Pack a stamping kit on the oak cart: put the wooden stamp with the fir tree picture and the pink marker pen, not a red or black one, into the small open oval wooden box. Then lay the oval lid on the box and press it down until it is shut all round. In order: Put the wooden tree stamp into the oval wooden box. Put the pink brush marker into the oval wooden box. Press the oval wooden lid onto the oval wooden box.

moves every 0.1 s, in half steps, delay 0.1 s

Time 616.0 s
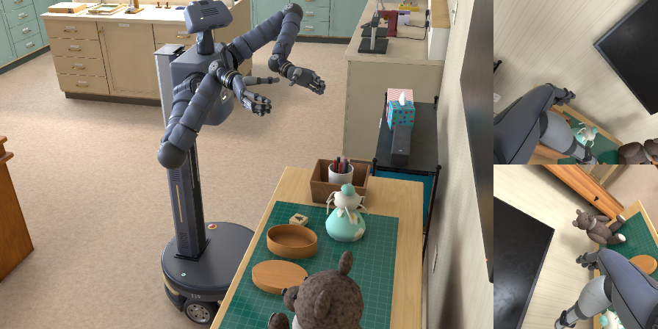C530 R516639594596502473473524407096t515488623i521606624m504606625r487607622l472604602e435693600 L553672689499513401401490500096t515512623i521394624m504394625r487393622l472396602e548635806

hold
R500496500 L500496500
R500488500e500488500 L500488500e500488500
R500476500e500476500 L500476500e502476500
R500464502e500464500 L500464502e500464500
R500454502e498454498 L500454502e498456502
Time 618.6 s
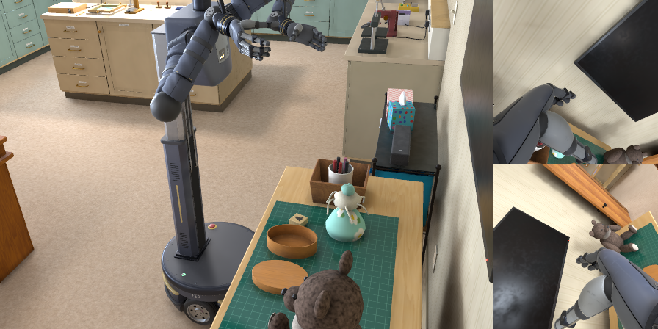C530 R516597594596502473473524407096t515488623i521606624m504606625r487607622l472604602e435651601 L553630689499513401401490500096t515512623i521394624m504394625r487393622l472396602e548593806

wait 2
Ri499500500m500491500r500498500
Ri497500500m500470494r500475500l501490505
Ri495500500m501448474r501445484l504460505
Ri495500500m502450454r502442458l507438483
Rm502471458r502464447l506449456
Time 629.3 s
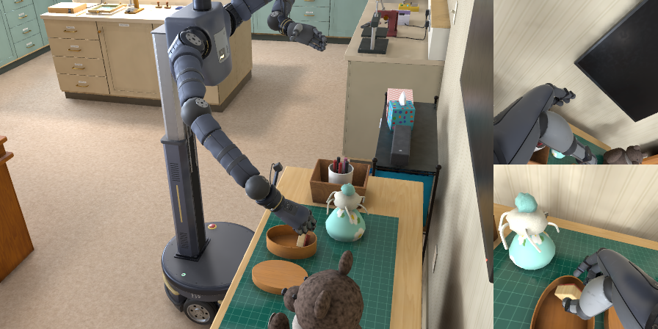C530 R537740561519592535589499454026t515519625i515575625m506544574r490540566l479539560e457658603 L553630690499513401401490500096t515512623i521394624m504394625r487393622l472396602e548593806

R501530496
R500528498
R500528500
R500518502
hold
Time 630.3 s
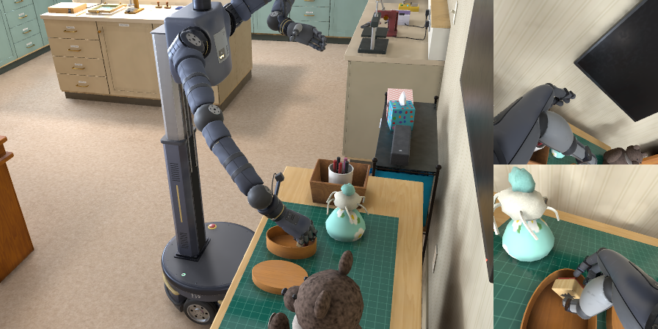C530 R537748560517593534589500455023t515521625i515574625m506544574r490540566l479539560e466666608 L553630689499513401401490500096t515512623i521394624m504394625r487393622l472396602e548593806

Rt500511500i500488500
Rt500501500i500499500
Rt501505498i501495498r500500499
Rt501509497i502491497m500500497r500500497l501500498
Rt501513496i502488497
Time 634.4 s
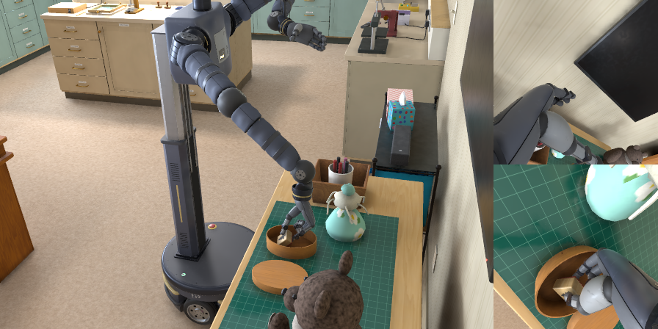C530 R526752567436573476575566499014t515527624i515568626m507545563r490542556l478541551e485655612 L553630689499513401401490500096t515512623i521394624m504394625r487393622l472396602e548593806

Rt500494500i500505500m500499505r500500503l500500503
Ri500503500m500500506r500499504l500499503
Rm500500506r500498507l501498506
Rm499500506r500500504
R500500500500500498500r500500503l500500503
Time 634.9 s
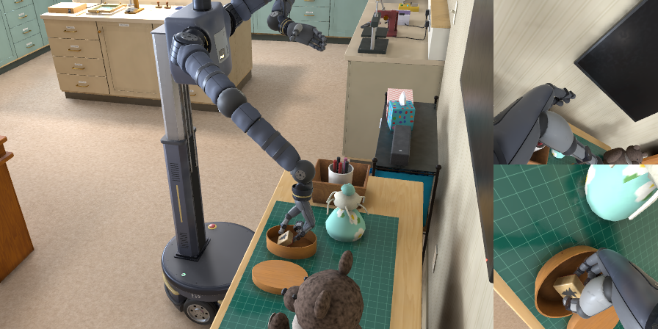C530 R526752567436573476575566499022t515521624i515573626m507544570r490541562l479540556e485655612 L553630689499513401401490500096t515512623i521394624m504394625r487393622l472396602e548593806

R504500499500500488500r500500502l500500502
R508500499499500478500m500500502l500500502
R510498499500500472500r500500502
R510498501500500470500r500500502
R510494501499500467500r500499501
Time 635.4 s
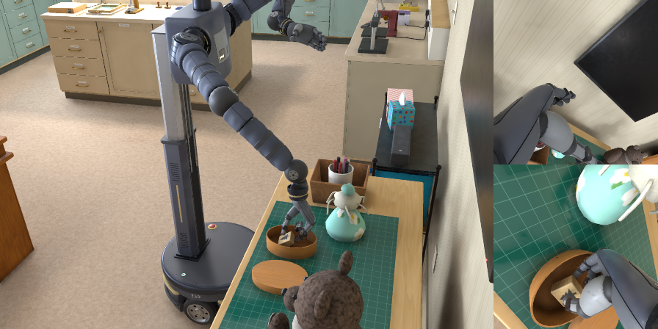C530 R529752567449583476585552499022t515521624i515573626m506544574r490541565l478539559e479652608 L553630689499513401401490500096t515512623i521394624m504394625r487393622l472396602e548593806

R508492499499500467500
R504482499500500470500
R500472500500500472500
R496458501500500474500
R494450501499500478500
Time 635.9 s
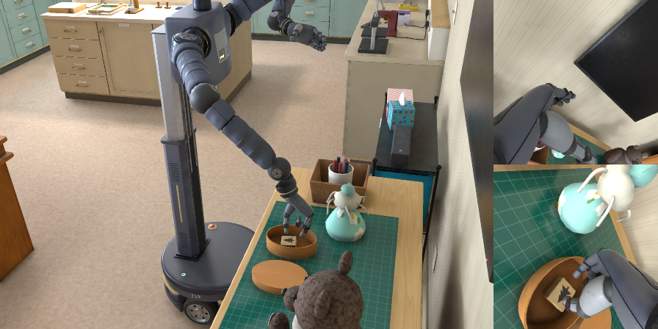C530 R531748567475594475597526499022t515521624i515573626m506544574r490540566l479539559e465646602 L553630689499513401401490500096t515512623i521394624m504394625r487393622l472396602e548593806

R492450501499500482500
R492458503500500486500
R496476501501500492500
R500492500
hold
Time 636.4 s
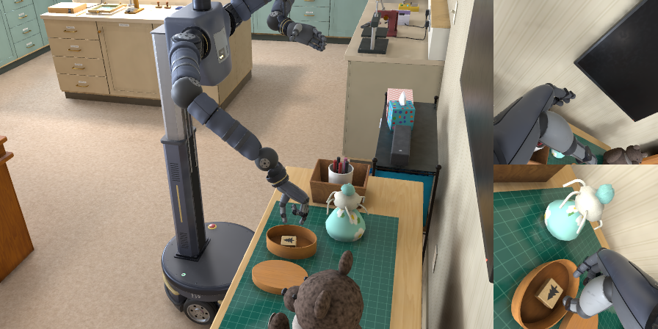C530 R530737567488596475599512499022t515521624i515573626m506544574r490540566l479539559e453640599 L552630689499513401401490500096t515512623i521394624m504394625r487393622l472396602e548593806

hold
R497488506508502487500t500504500i500494500
R494474511516504474500t500505500i500493500
R492470511518506470500t500505500i500493500
R494472513519508468500t500505500i500494500
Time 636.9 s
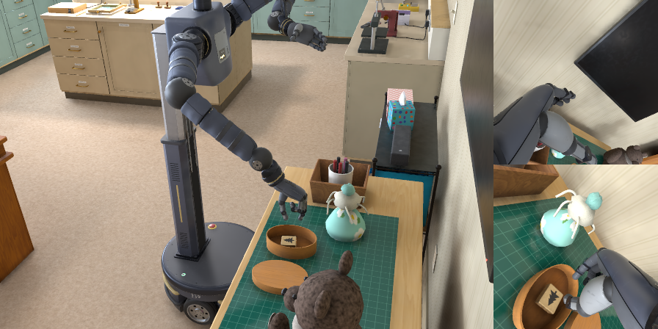C530 R530734569499598483600500497016t515525624i515568626m506544574r490540566l479539559e447640598 L553630689499513401401490500096t515512623i521394624m504394625r487393622l472396602e548593806

R496476516519510468500t500504500
R498480516518510470500t500501500i500497499
R501482518518512474500t500505499i501493498m500500499r500500499l500500499
R501482520516514476500t500502500i500500499m500499500r500500501l501500500
R501484520513514480500i500502500m500500501r500500501
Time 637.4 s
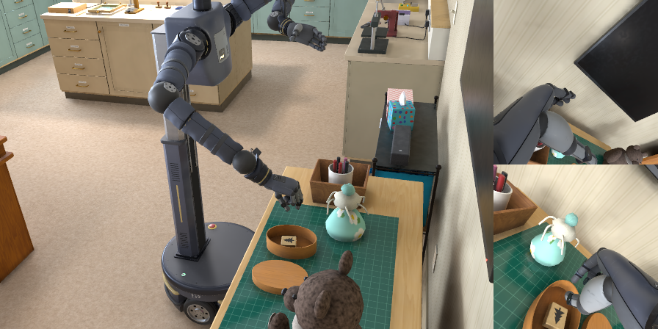C530 R530728574525597498596475485006t515531624i516560625m506544574r490540565l478539559e435643599 L553630689499513401401490500096t515512623i521394624m504394625r487393622l472396602e548593806

R501488518510512485500m500500501l500500501
R504488517508510487500
R504490515508512487500
R505492519510512487500
R505490523510514489500
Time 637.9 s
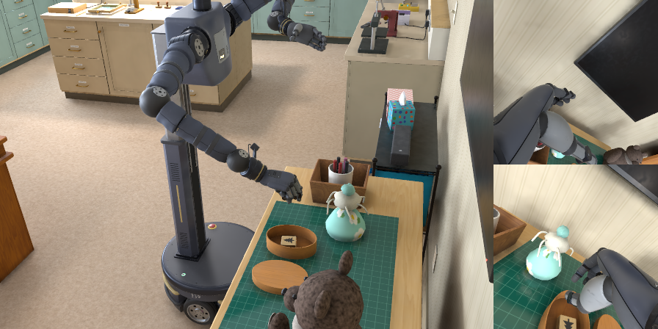C530 R531725579538593503589465471008t515531625i516563625m506544575r490540566l478539560e427647601 L553630689499513401401490500096t515512623i521394624m504394625r487393622l472396602e548593806

R506486525510516489500
R508484527510520487500
R511482534512526486500e463566533
R515480538512530486500e466578540
R516480543512532488500
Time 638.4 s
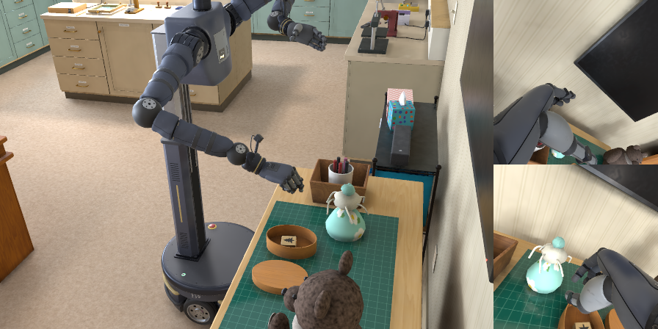C530 R534721587549587504577459451008t515531625i516563625m506544575r490540566l478539560e419658606 L553630689499513401401490500096t515512623i521394624m504394625r487393622l472396602e548593806

R520478545512532490500
R524478546511532492500
R528480546511534492500
R530482547511534494500
R530484547511534495500
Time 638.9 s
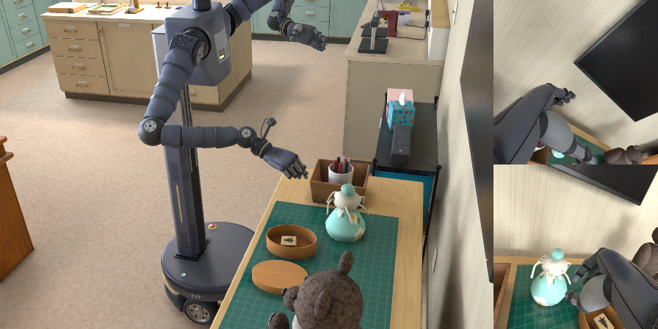C530 R540715599557582497553461425008t515531625i516563625m506544575r490540566l478539560e418680619 L553630689499513401401490500096t515512623i521394624m504394625r487393622l472396602e548593806

R532486545510534497500e562570549
R536486544510534497500e571562551
R538488542510534497500e581558556
R538490542512534498500e588552559
R539492540512534500500e593542558
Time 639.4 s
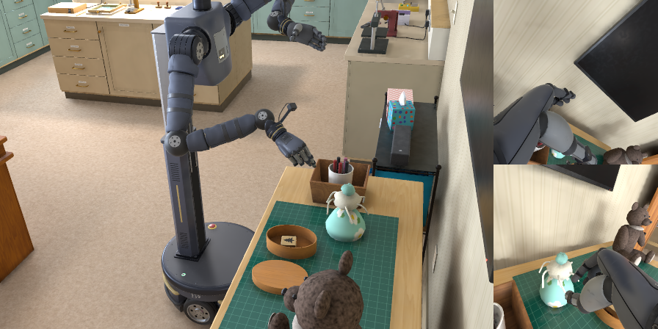C530 R549711611557581487525468408008t515531625i516563625m506544575r490540566l478539560e435700634 L553630689499513401401490500096t515512623i521394624m504394625r487393622l472396602e548592806

R541492538510534499500e595532558
R541494538510536499500e597520558
R543496539510536501500
R543498539512534502500
R543500539512534500500
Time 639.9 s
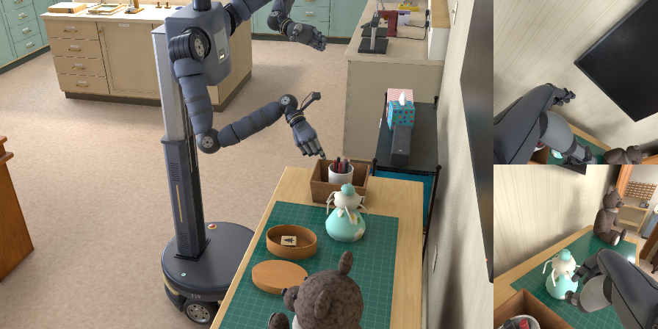C530 R560710622551583478493478403008t515531625i516563625m506544575r490540566l478539560e461707650 L553630689499513401401490500096t515512623i521394624m504394625r487393622l472396602e548592806

R543500537510534499500
R543502537510534501500
R541502538512534502500
R541504538512534502500e577464539
R541504538512532500500e573458525
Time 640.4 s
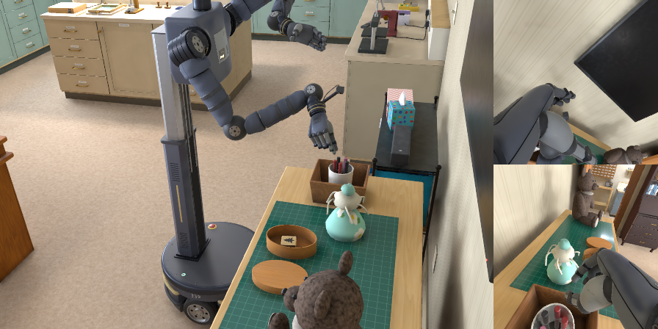C530 R572710632542586472462489408008t515531625i516563625m506544575r490540566l478539560e484703666 L553630689499513401401490500096t515512623i521394624m504394625r487393622l472396602e548593806

R541504538512532500500e570452518
R541508540514534498500e569446514
R535518535512528498500e555450508
R523534525508520499500e534468505
R510538514506510501500e516484500
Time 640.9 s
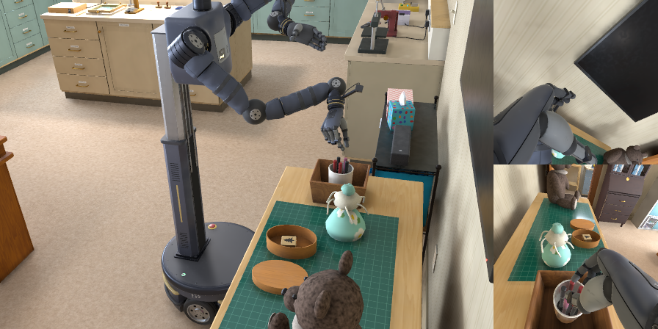C530 R582714642534589470437498423008t515531625i516563625m506544575r490540566l478539560e503690672 L553630690499513401401490500096t515512623i521394624m504394625r487393622l472396602e548593806

R503520505504504501500
hold
hold
R498500500
R500508500
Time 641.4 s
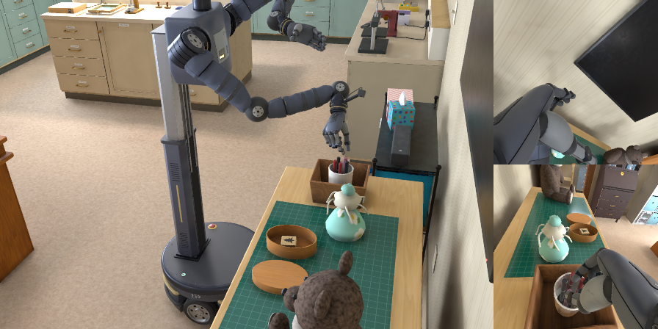C530 R583718643533590471434500425008t515531625i516563625m506544575r490540566l478539560e505687672 L553630689499513401401490500096t515512623i521394624m504394625r487393622l472396602e548593806

R500526500e497502490
R500536500e496502485
R500532498e495500489
R500528498e497500493
R498526500e497500493
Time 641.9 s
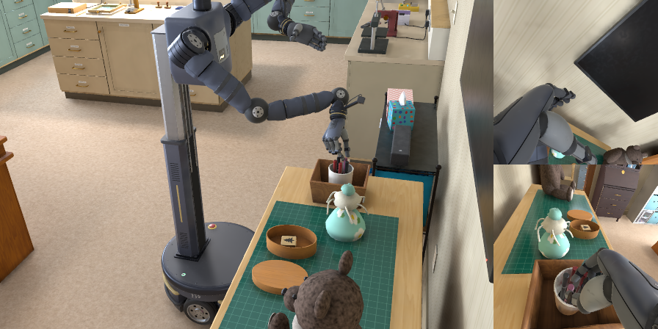C530 R583725643533590471434500425008t515531625i516563625m506544575r490540566l478539560e504688670 L553630689499513401401490500096t515512623i521394624m504394625r487393622l472396602e548593806

R500520500e499500496
R500508500
hold
hold
Rt500504500i500499501
Rt500506500i500497501
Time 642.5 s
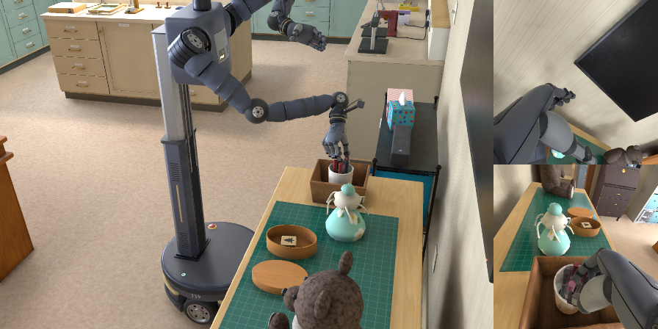C530 R583728643533590471434500425008t515531625i516563625m506544575r490540566l478539560e504688669 L553630689499513401401490500096t515512623i521394624m504394625r487393622l472396602e548593806

Ri500496500
Rt500505500i501494500
Rt500505500i501494500
Rt500504499i500496499m500500499r500500499l501500499
R500498500t501506497i501494497m500500497r500500497l501500497
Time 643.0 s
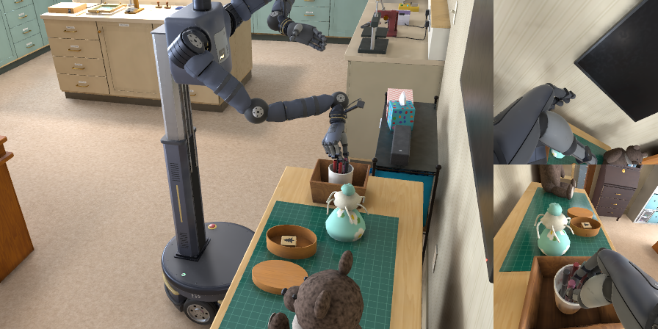C530 R583728643533590471434500425000t515536625i516559627m506543575r490540566l478539560e504688669 L553630689499513401401490500096t515512623i521394624m504394625r487393622l472396602e548593806

R500478500e502494484
R500454500t501509498i501491498m500500497r500500497l500500497e503488476
R500438500m500500497r500500497l500500498e507486481
R502426502e507490505
R502410500m500500497r500501498l500501498e512498546
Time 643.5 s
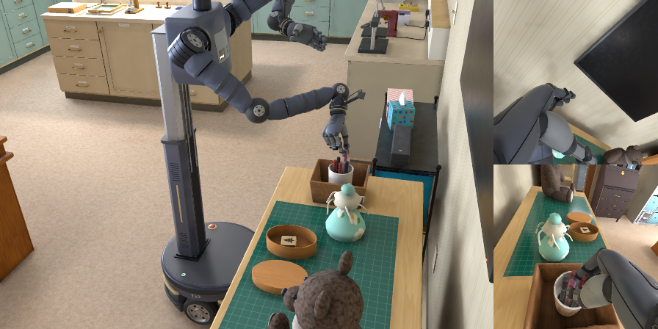C530 R583717643533590471434500425000t515537625i516558626m506544570r490540562l479539556e505686666 L553630689499513401401490500096t515512623i521394624m504394625r487393622l472396602e548593806

R500400502500500500500e515496577
R498396502m500500497r500501498e521482578
R498394498e527468563
R493404477498498502500e525468534
R487418452499494504500e520474501
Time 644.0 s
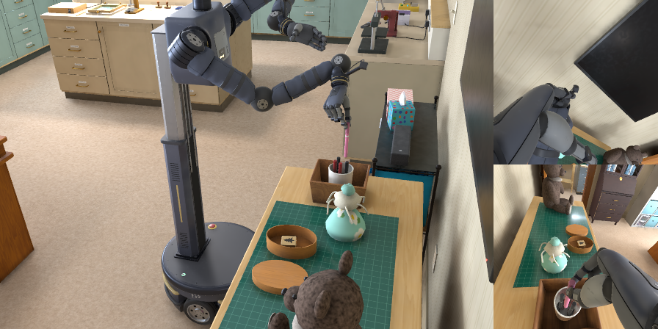C530 R582690643533590472435500424000t515537625i516558626m506544567r490541559l479540554e510682681 L553630690499513401401490500096t515512623i521394624m504394625r487393622l472396602e548593806

R478440428503492507500
R472460411503490507500
R465474404503488507500e492504432
R459480403503488507500e485506425
R455490407503488507500e478510430
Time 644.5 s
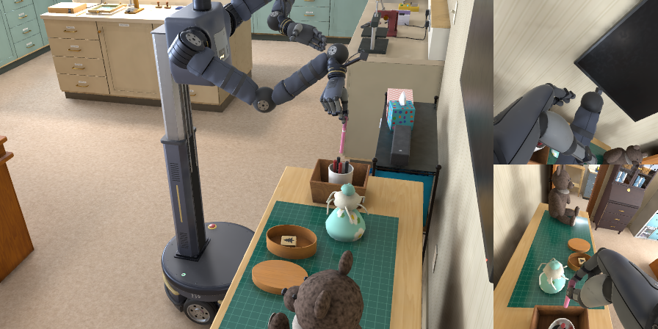C530 R575677621530593477442499419000t515537625i516558626m506544566r490541559l479540554e512679672 L553630689499513401401490500096t515512623i521394624m504394625r487393622l472396602e548593806

R451498408503488507500e477512446
R444508411503488508500
R441516417503488508500
R437526420503490507500
R434534424503490507500
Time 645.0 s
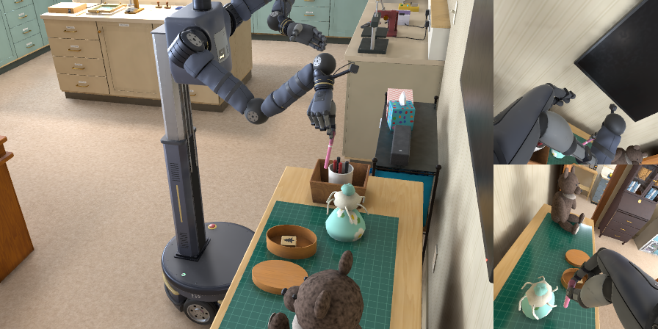C530 R561678597525595484452498412000t515537625i516558626m506544566r490541559l479540554e505683656 L553630690499513401401490500096t515512623i521394624m504394625r487393622l472396602e548593806

R433542430503490507500
R434548438503490507500
R433556444503490507500
R433562448503490507500
R432564454503490507500e436534481
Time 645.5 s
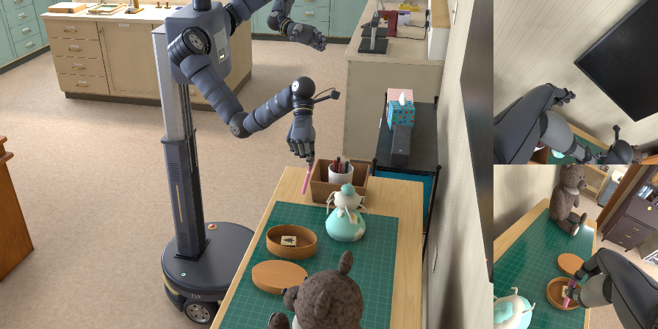C530 R542692579521597490461499408000t515537625i516558626m506544566r490541559l479540554e491691647 L553630689499513401401490500096t515512623i521394624m504394625r487393622l472396602e548593806

R433566458503490507500e436532485
R435568462503492507500e439530491
R440566469503492505500
R456560480503494505500
R475552488502496502500
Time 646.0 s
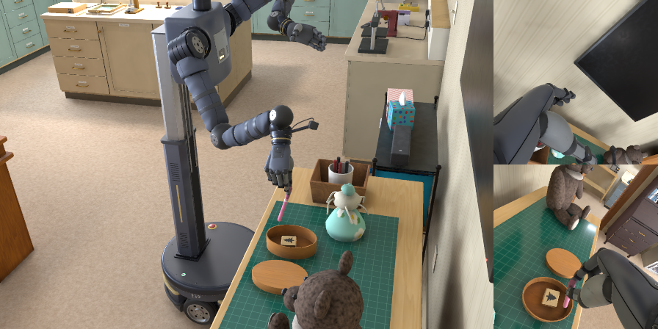C530 R525711568516599495469500405000t515537625i516558626m506544566r490541559l479540554e474700644 L552630689499513401401490500096t515512623i521394624m504394625r487393622l472396602e548593806

R488532496
hold
hold
hold
R496524499500496502500
R492548499500494502500
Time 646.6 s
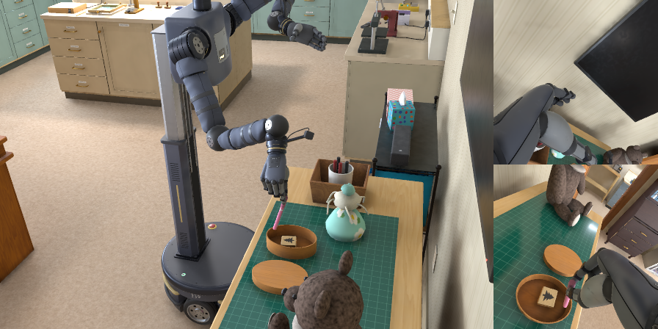C530 R523716567516599495470500405000t515537625i516558626m506544566r490541559l479540554e470702645 L553630689499513401401490500096t515512623i521394624m504394625r487393622l472396602e548593806

R492554501500494500500
R494546501
R504540499
R517534496
R527526492
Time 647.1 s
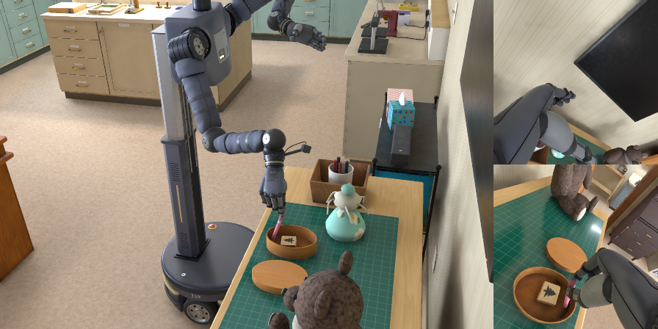C530 R522729567515599496474500403000t515537625i516558626m506544566r490541559l479540554e466705648 L552630689499513401401490500096t515512623i521394624m504394625r487393622l472396602e548593806

R534526491
R536524487
R534524489
R532524490
R530526490
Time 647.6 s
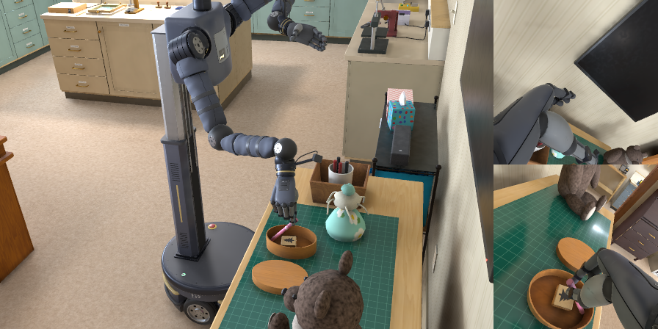C530 R531736564515599496474500403000t515537625i516558626m506544566r490541559l479540554e472702646 L553630689499513401401490500096t515512623i521394624m504394625r487393622l472396602e548593806

R527530492
R523530493
R519528495
R515524494
R511524495
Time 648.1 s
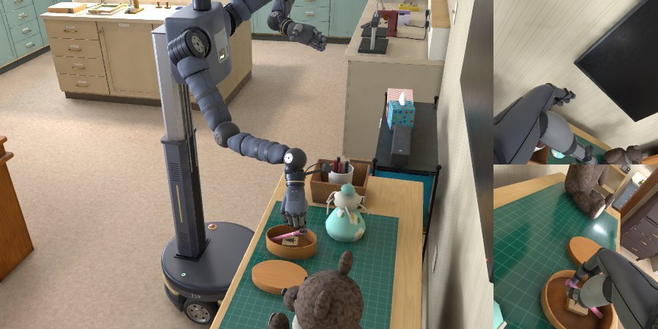C530 R538744562515599496474500403000t515537625i516558626m506544566r490541559l479540554e478699644 L553630689499513401401490500096t515512623i521394624m504394625r487393622l472396602e548593806

R508526497
R506528499
R504526499
R502514500
R500504500
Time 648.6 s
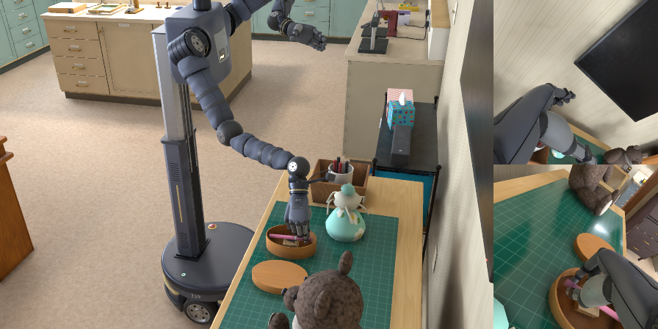C530 R540751561515599496474500403000t516537625i516558626m506544566r490541559l479540554e480697643 L553630689499513401401490500096t515512623i521394624m504394625r487393622l472396602e548593806

hold
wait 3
Rt500504499i501496499
Rt501500500i500499500
Rt500499500i500501500
Rt500497500i500503500
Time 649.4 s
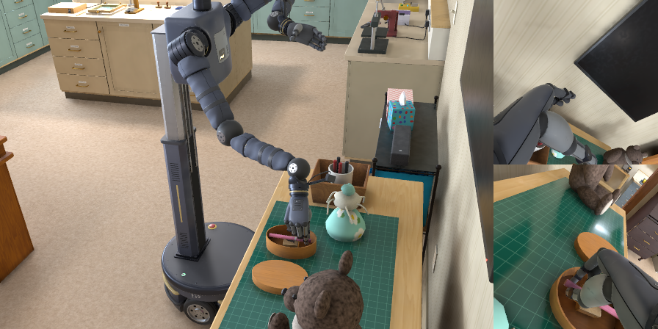C530 R540752561515599496474500403000t516536625i516559627m506544566r490541559l479540554e480697643 L553630689499513401401490500096t515512623i521394624m504394625r487393622l472396602e548593806

Rt500496500i500504500
Rt500495499i499505499m500500502r500500502l500500501
Rt499497499i499503499m500499503l500499503
Ri500501499m500498504l500499504
Ri500499500m500499504r500500502l500499504
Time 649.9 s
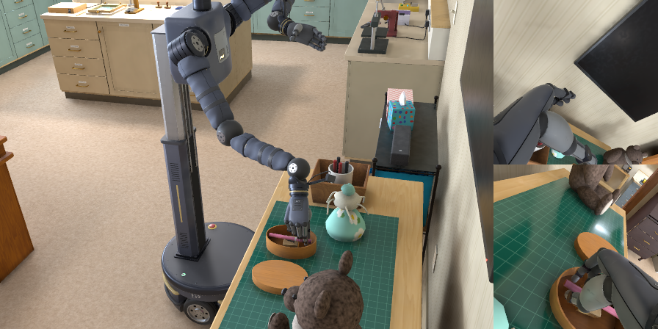C530 R540752561515599496474500403008t515531625i515563626m506544568r491541561l478540555e480697643 L553630689499513401401490500096t515512623i521394624m504394625r487393622l472396602e548593806

Rt500501500m500500502l500500502
R500488500m500500502r499500502l500500501
R500466500m500501502r499500502l501500501
R498450502r500500502
R493442505r500500502
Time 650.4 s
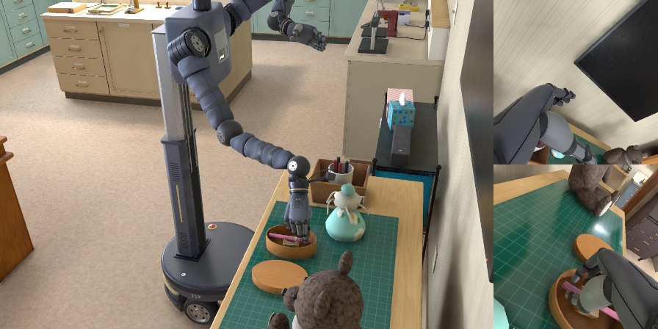C530 R540748561515599496474500403007t515531624i515563626m507542572r490541564l478539559e480697643 L553630689499513401401490500096t515512623i521394624m504394625r487393622l472396602e548593806

R489442505m500501501
R488448502r500499501
R492464501
hold
R500498500
